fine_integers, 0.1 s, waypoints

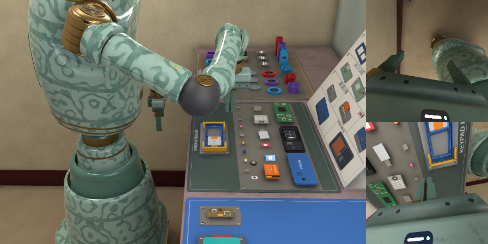R 435 -95 855, 0 0 -100, -100 1 0, 5. L 169 309 570, -1 -1 -100, 1 -100 1, 110. Base. Camera 366 -1147 1433, -6 86 -51, 100 5 -4
43542,-9521,85515,22141,-22280,-38,468,16926,30888,57021,31348,200,-111,11000,0,0,0

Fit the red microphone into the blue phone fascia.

40323,-12652,85139,22096,-22194,10,647,16909,30897,57056,31333,200,-138,11000,37,3,7
